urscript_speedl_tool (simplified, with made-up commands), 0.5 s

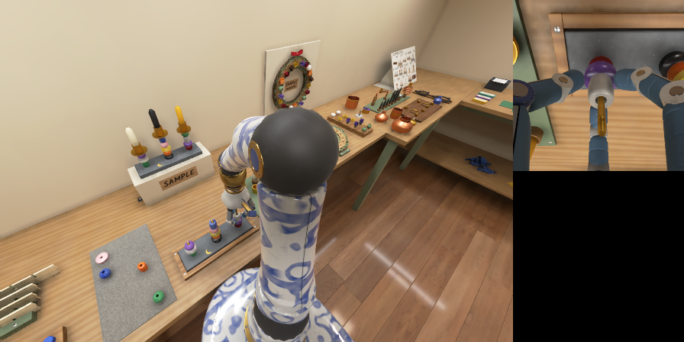R -67 600 402, -1 100 1, -99 -1 -12, 32, tips 0 -23 146, 21 12 147, -21 12 147. Base. Camera 683, 0 69 72, 100 0 0

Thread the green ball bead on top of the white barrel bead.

speedl(in_tool([0.023, 0.030, -0.138, 0.00, 0.00, 0.00]), a=5)
rq_move(188)
set_thumb([0.000, -0.008, 0.002])
set_index([0.003, 0.002, 0.000])
set_middle([-0.006, 0.004, 0.000])
set_base([0.000, 0.000, 0.000])
